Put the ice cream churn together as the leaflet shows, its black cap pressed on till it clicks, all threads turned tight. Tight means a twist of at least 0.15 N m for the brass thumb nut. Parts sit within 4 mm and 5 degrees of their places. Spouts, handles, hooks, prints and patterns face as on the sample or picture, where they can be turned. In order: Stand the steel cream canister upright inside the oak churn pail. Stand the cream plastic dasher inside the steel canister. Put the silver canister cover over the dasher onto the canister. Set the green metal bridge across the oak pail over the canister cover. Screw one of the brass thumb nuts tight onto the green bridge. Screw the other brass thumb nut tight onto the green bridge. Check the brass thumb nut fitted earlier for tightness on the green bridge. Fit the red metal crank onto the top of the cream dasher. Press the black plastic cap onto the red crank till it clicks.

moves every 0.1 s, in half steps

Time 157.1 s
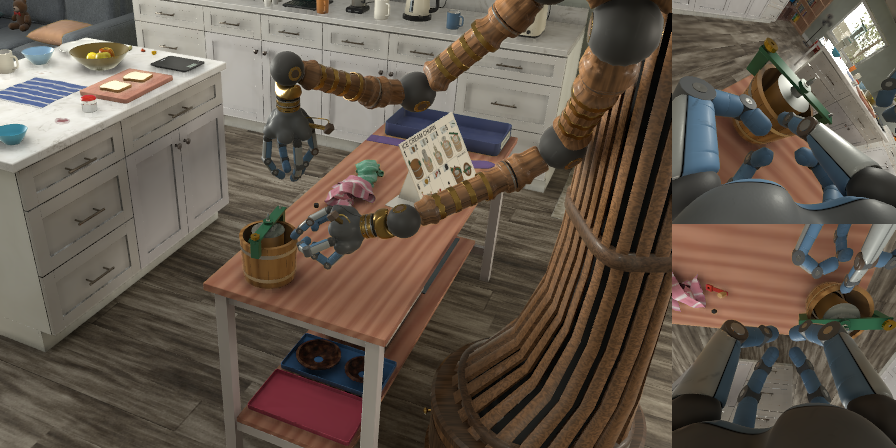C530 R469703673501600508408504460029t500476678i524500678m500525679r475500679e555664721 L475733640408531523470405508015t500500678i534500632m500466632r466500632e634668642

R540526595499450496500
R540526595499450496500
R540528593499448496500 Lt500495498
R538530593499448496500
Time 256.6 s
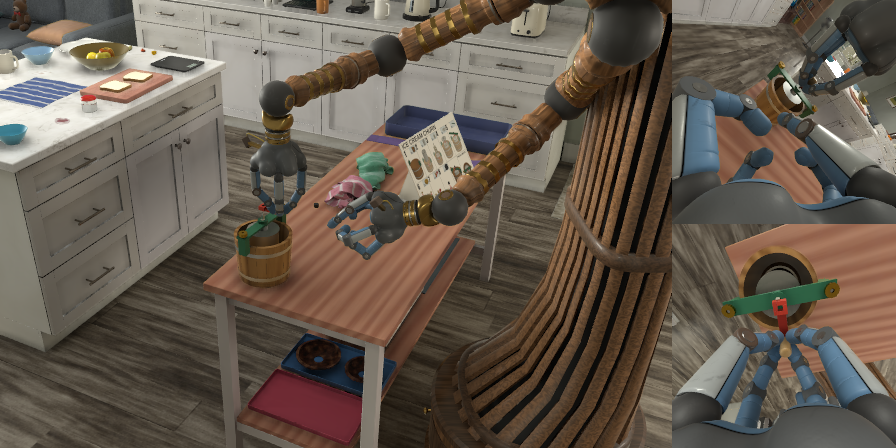C530 R464712640500600500600500507008t500486679i517500679m500514679r488500679e532638719 L499714623408531523470405508014t500500678i534500632m500466632r466500632e638645662

hold
hold
R502500498500496500500
R502502498502494500500
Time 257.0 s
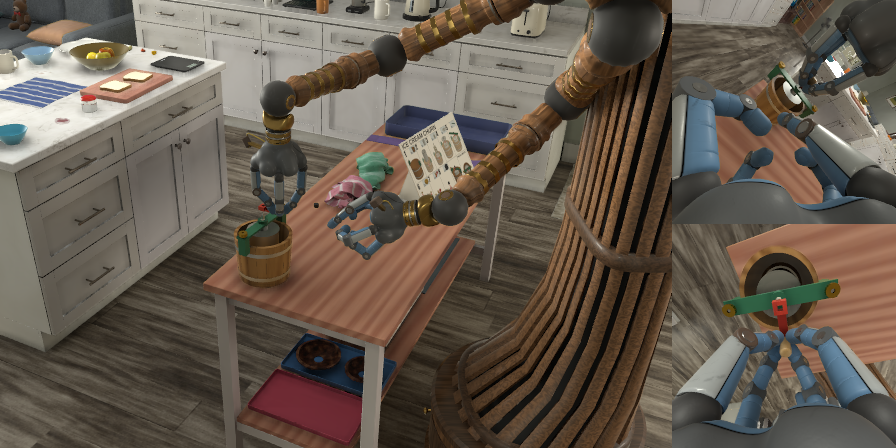C530 R464712640500600499600500509008t500486679i517500679m500514679r488500678e533638719 L499714623408531523470405508014t500500678i534500632m500466632r466500632e638645662

R500502498502494500500
R501502496500492500500t501515491i477495486m502480488r518502489
R500504498t501515491
R502506498t501515491
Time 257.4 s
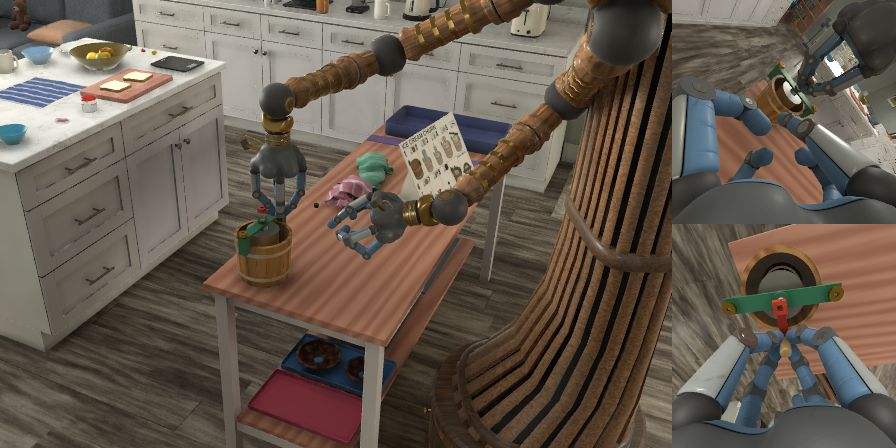C530 R464713640500600500599500514008t500486679i517500679m500514679r488500678e532638718 L499714623408531523470405508014t500500678i534500632m500466632r466500632e638645662

R502508498t501515491
R502508498t501515491
R502508498t501515491
R502508498t501515491r517502489
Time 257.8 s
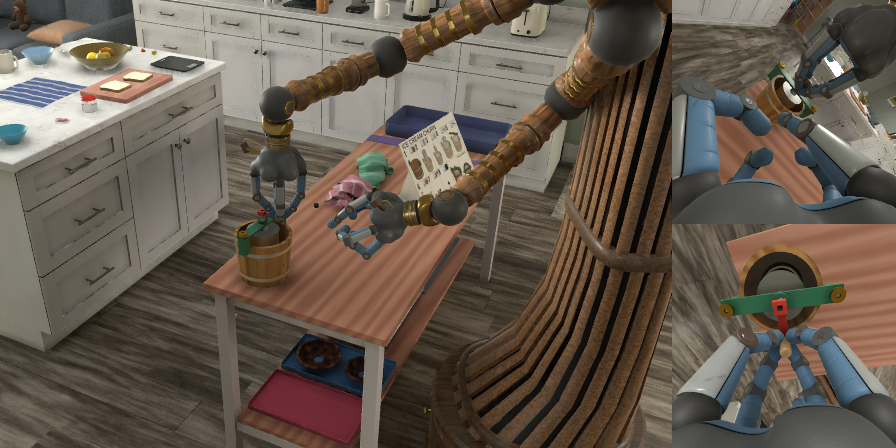C530 R464715640500600500599500514008t500486679i517500679m500514679r488500678e533639718 L499714623408531523470405508014t500500678i534500632m500466632r466500632e638645662

R502508498t501515491
R502508498t501515491i477495485
R502508498t502515491
R502508498t502515491
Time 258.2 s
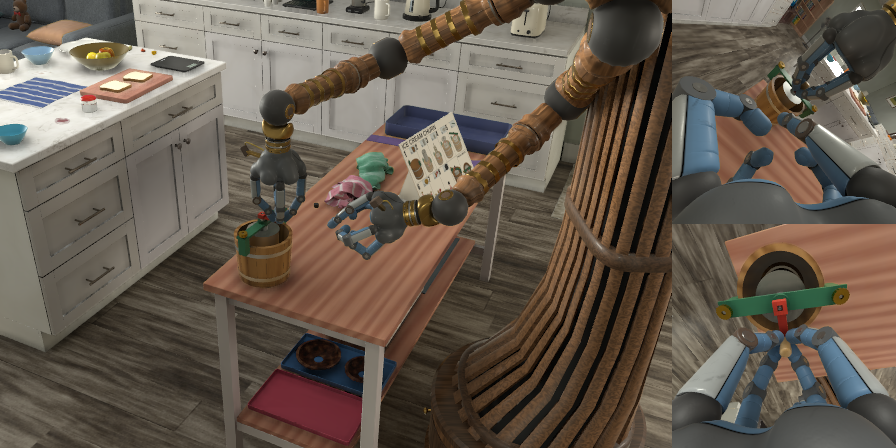C530 R464718640500600500599500513008t500486679i517500679m500514679r488500678e533640718 L499714623408531523470405508014t500500678i534500632m500466632r466500632e638645662

R502508498t502515491i477494485
R502508498t502515491
Rt502515491r517502490
Rt502515491
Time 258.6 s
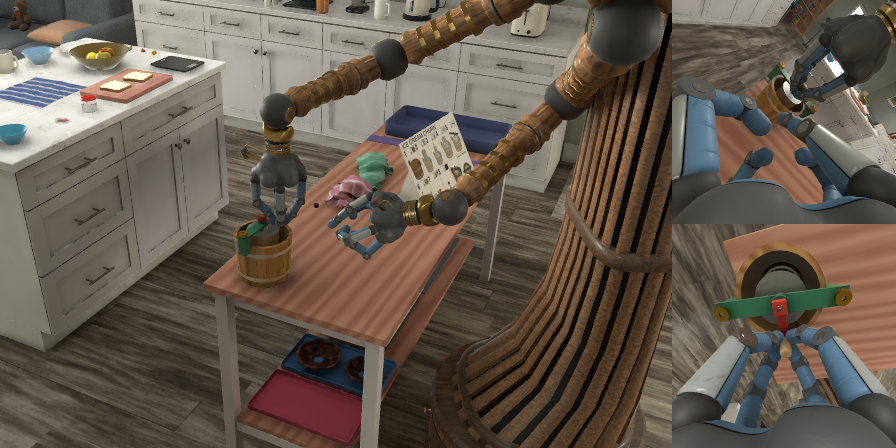C530 R464719640500600500599500513008t500486679i517500679m500514679r488500678e533641717 L499714623408531523470405508014t500500678i534500632m500466632r466500632e638645662

Rt502515491
Rt502515491
Rt501511493i482496489m502485491r513502492
Rt500504498i494498497m501495498r504501498
R502498498t500499500i501500500m500501500r499500500
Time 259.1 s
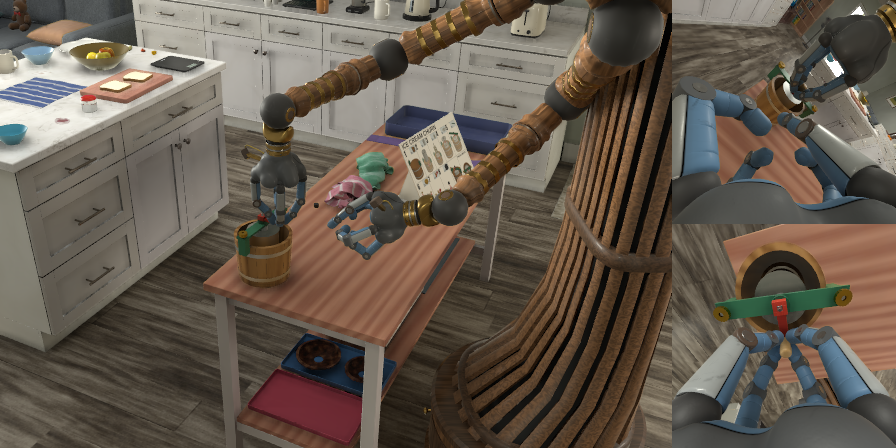C530 R464719640499600500599501514008t500486679i517500679m500514679r488500679e533641717 L499714623408531523470405508014t500500678i534500632m500466632r466500632e638645662

Rt500499500m500501500r499500500
R502498498t500498500i502500500m500501499r498500499
Rt500498500i502500500m500502499r498500499
R502494498t500494500i506500500m500506500r493500500
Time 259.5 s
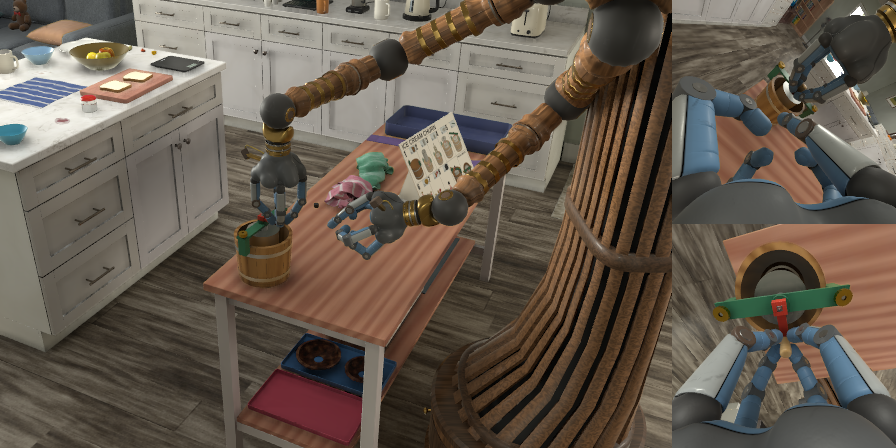C530 R464719640500600500599500514014t500483679i520500679m500517679r485500678e533641717 L499714623408531523470405508014t500500678i534500632m500466632r466500632e638645662

R502482498t500489500i511500500m500511500r488500501e492486501
R502466500i508500500m500509500
R502448502i503500500
R503440507
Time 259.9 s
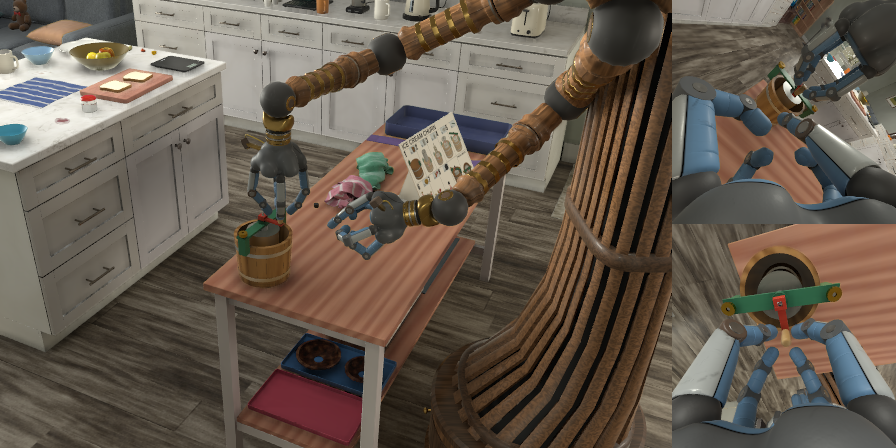C530 R464711640499600500599501513033t500473679i527500679m500526679r474500679e532638719 L499714623408531523470405508014t500500678i534500632m500466632r466500632e638645662

R508450528502502500500i499500500
R512472552502506500500
R516496577500510500500
R520514592500510498500
